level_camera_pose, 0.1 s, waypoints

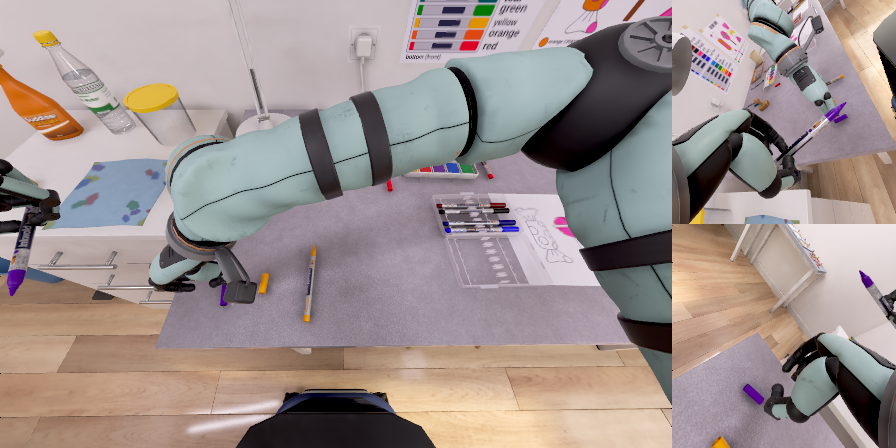R -188 320 102, 0 100 0, -98 0 -18, 10, tips 14 23 91, 14 56 92, 5 36 63. L -320 205 131, 0 100 0, -86 0 -51, 1, tips 15 -29 90, 16 -46 91, 6 -38 53. Base. Head 0 33. Camera 386, 0 84 55, 100 0 0
R453580276500600500402500482010t500500500i500500500m500500500 L420551283500600500414500449001t500500500i500500500m500500500 B500500500 E500500

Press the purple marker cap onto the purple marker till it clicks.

R453580276500600500401500483010 L420551283500600500414500449000t501495498i501505497 E503501
